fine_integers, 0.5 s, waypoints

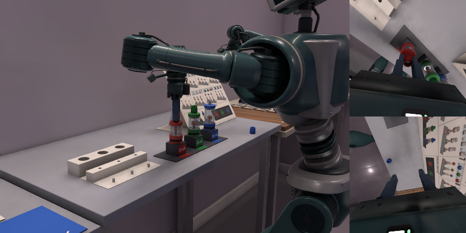R 420 -320 215, 0 0 -100, 100 0 0, 57. L 406 112 138, 0 0 -100, 50 -87 0, 21. Base. Camera -305 1053 406, 59 -78 -22, -79 -61 0
42025,-32010,21522,-22170,-22229,41,5721,40622,11242,13844,-30323,-8147,-18,2098,0,0,0

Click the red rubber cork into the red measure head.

42033,-32006,21518,-22168,-22231,40,5721,40622,11235,13840,-30322,-8141,-16,3598,20,-14,0
